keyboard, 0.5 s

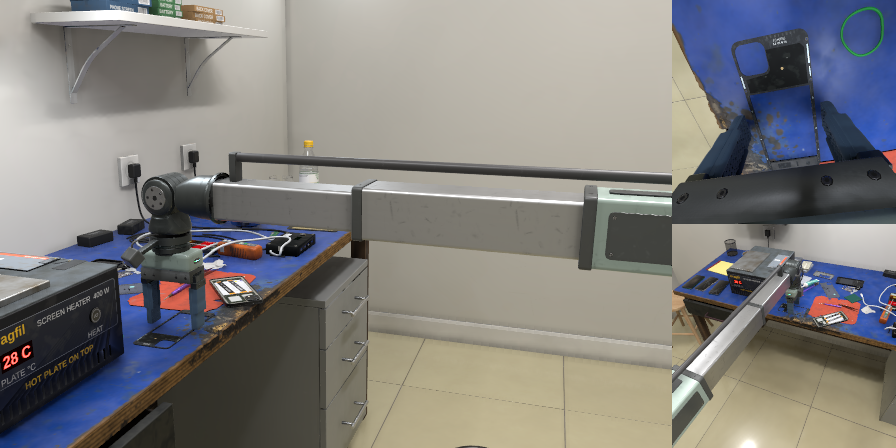R -280 416 1060, 0 100 0, -95 0 32, 77. Camera 437, 0 23 97, 100 0 0

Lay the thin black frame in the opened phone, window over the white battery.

> f8 x4
